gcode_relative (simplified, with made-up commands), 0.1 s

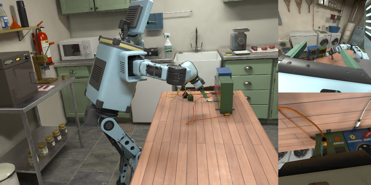R 447 -422 111, 45 -24 -86, 47 88 0, 14. L 330 46 565, 41 -91 -7, -91 -41 -9, 110. Base. Camera -562 -1629 682, 39 87 -32, 90 -43 -8

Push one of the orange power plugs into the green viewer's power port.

T1 G91 G1 X13.7 Y12.5 Z-7.1 A0.0 B0.0 C-2.2 S0.2
